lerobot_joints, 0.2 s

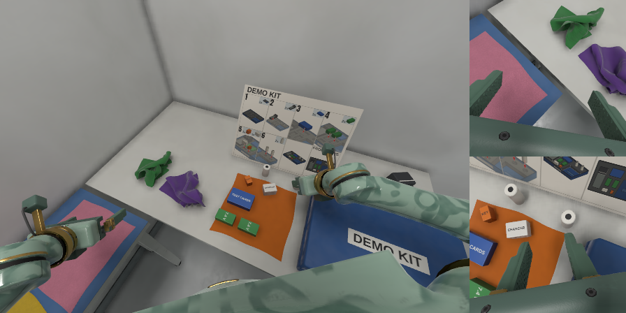R joints 6 63 -36 137 46 -87 86, 362 -285 145, 53 0 -85, -1 -100 0, 42. L joints -19 50 -8 144 36 -83 69, 353 298 178, 67 1 -74, -1 -100 -1, 110. Torso joints 418. Base. Head -12 52. Camera 115 -15 649, 61 -12 -78, -20 -98 0
{"right_j1.pos": 6.1, "right_j2.pos": 62.5, "right_j3.pos": -35.8, "right_j4.pos": 136.6, "right_j5.pos": 46.0, "right_j6.pos": -87.1, "right_j7.pos": 86.1, "right_grip.pos": 39, "left_j1.pos": -19.1, "left_j2.pos": 50.4, "left_j3.pos": -8.1, "left_j4.pos": 143.6, "left_j5.pos": 35.9, "left_j6.pos": -83.4, "left_j7.pos": 69.0, "left_grip.pos": 100, "t1.pos": 418.1, "forward.pos": 0.0, "left.pos": 0.0, "turn_left.pos": 0.0, "pan.pos": -11.5, "tilt.pos": 51.6}

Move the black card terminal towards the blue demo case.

{"right_j1.pos": 0.6, "right_j2.pos": 74.2, "right_j3.pos": -31.5, "right_j4.pos": 138.9, "right_j5.pos": 48.9, "right_j6.pos": -79.9, "right_j7.pos": 88.5, "right_grip.pos": 42, "left_j1.pos": -19.0, "left_j2.pos": 50.4, "left_j3.pos": -8.1, "left_j4.pos": 143.6, "left_j5.pos": 35.9, "left_j6.pos": -83.5, "left_j7.pos": 69.0, "left_grip.pos": 100, "t1.pos": 418.2, "forward.pos": 0.0, "left.pos": 0.0, "turn_left.pos": 0.0, "pan.pos": -11.5, "tilt.pos": 51.6}
